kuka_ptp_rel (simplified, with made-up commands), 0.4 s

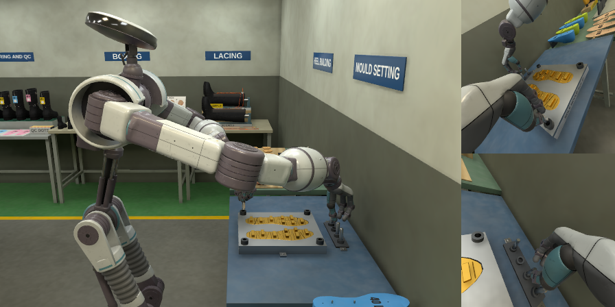R joints 88 29 -93 77 66 -43 23, 834 -26 911, -1 0 -100, 83 56 -1, 19, tips 22 40 152, 33 79 154, 9 79 153. L joints 54 63 -70 139 27 -58 47, 464 124 935, 8 -4 -100, -83 55 -9, 0, tips 22 -47 153, 33 -65 154, 9 -70 155. Torso joints 539. Base. Camera 439 -1426 1547, -2 97 -26, 100 1 -1

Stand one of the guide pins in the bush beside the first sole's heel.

R: PTP_REL {A1 0.03, A2 0.11, A3 0.00, A4 0.28, A5 -0.21, A6 -0.05, A7 0.24}
R: GRIP(24.6)
R: SET_thumb({thumb_x -0.4, thumb_y 1.0, thumb_z -0.4})
R: SET_index({index_x -0.5, index_y 0.2, index_z -0.5})
R: SET_middle({middle_x 0.0, middle_y 0.5, middle_z 0.0})
L: PTP_REL {A1 -0.18, A2 0.22, A3 0.01, A4 0.34, A5 -0.26, A6 -0.02, A7 0.17}
